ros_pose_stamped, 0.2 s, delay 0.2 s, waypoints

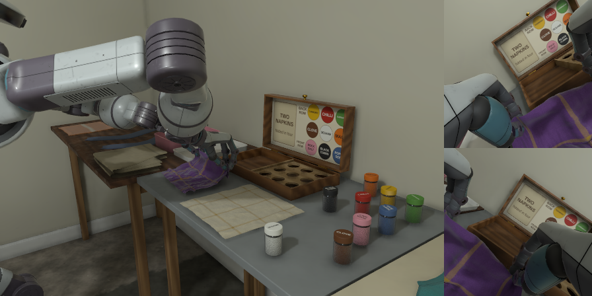R 768 -206 66, 34 1 -94, 94 4 34, 0, tips 20 54 151, 31 63 153, 6 66 153. L 779 -13 68, 35 -4 -94, -93 10 -35, 0, tips 22 -55 150, 29 -71 154, 6 -67 152. Base. Camera 23 -1224 497, 56 78 -28, 81 -59 -4
right_pose: {position: {x: 0.7682, y: -0.2059, z: 0.0661}, orientation: {x: 0.684, y: 0.709, z: 0.122, w: 0.122}}
right_gripper: {position: 0.0000}
right_thumb: {thumb_x: 0.0201, thumb_y: 0.0535, thumb_z: 0.1514}
right_index: {index_x: 0.0310, index_y: 0.0629, index_z: 0.1533}
right_middle: {middle_x: 0.0060, middle_y: 0.0658, middle_z: 0.1530}
left_pose: {position: {x: 0.7791, y: -0.0128, z: 0.0676}, orientation: {x: -0.658, y: 0.731, z: -0.136, w: 0.118}}
left_gripper: {position: 0.0000}
left_thumb: {thumb_x: 0.0218, thumb_y: -0.0546, thumb_z: 0.1504}
left_index: {index_x: 0.0292, index_y: -0.0710, index_z: 0.1542}
left_middle: {middle_x: 0.0058, middle_y: -0.0674, middle_z: 0.1524}
base: {forward: 0.0000, left: 0.0000, turn_left: 0.000}

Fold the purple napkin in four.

right_pose: {position: {x: 0.7722, y: -0.2063, z: 0.0607}, orientation: {x: 0.670, y: 0.695, z: 0.187, w: 0.183}}
right_gripper: {position: 0.0004}
right_thumb: {thumb_x: 0.0247, thumb_y: 0.0768, thumb_z: 0.1413}
right_index: {index_x: 0.0291, index_y: 0.0483, index_z: 0.1464}
right_middle: {middle_x: 0.0060, middle_y: 0.0582, middle_z: 0.1493}
left_pose: {position: {x: 0.7823, y: -0.0127, z: 0.0619}, orientation: {x: -0.645, y: 0.717, z: -0.198, w: 0.175}}
left_gripper: {position: 0.0005}
left_thumb: {thumb_x: 0.0243, thumb_y: -0.0748, thumb_z: 0.1410}
left_index: {index_x: 0.0295, index_y: -0.0515, index_z: 0.1463}
left_middle: {middle_x: 0.0065, middle_y: -0.0630, middle_z: 0.1502}
